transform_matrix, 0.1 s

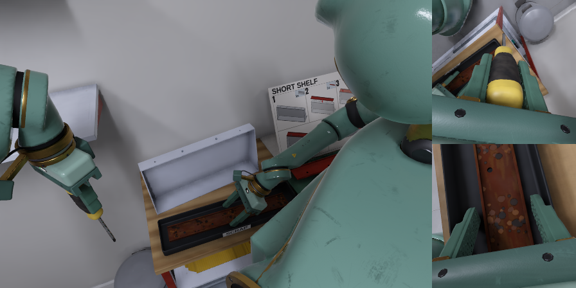R 378 -50 870, 28 62 -73, 92 -40 2, 62. L 396 265 1212, 0 0 -100, 95 32 0, 29. Base. Camera 25 242 1568, 61 -45 -66, -64 -77 -7
right matrix: 0.279 0.918 0.283 0.378 0.678 -0.397 0.619 -0.050 0.680 0.019 -0.733 0.870; gripper: 0.062
left matrix: -0.324 0.946 0.000 0.396 0.946 0.324 0.000 0.265 0.000 0.000 -1.000 1.212; gripper: 0.029
base: 0.000 0.000 0.000

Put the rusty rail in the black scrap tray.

right matrix: 0.278 0.918 0.283 0.379 0.679 -0.396 0.618 -0.050 0.679 0.020 -0.734 0.875
left matrix: -0.324 0.946 0.000 0.396 0.946 0.324 0.000 0.265 0.000 0.000 -1.000 1.213; gripper: 0.000
